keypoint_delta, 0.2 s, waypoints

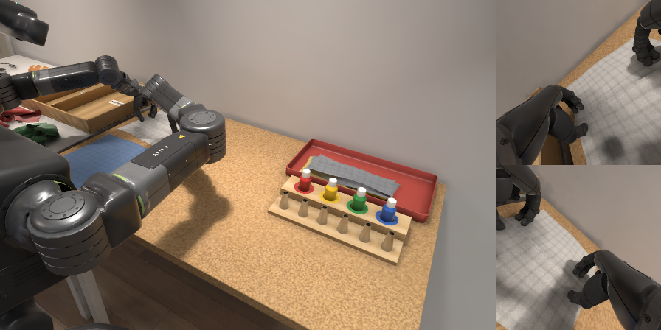R -205 563 1020, 2 100 5, 44 -6 90, 33, tips 15 21 125, 24 69 126, 6 70 125, -10 40 66, -21 39 60. L -351 565 1131, 1 100 2, -60 2 -80, 27, tips 15 -26 124, 23 -68 125, 6 -68 125, -10 -40 66, -21 -39 59. Base. Camera 1380, 2 56 83, 100 -3 0

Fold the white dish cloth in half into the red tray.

R502506501509499516494501485t501517497i500500500m500501500r500500500l501500500 L500505500497499498502499505t500500500i500500500m500499500r500500500l500500500 B500501500
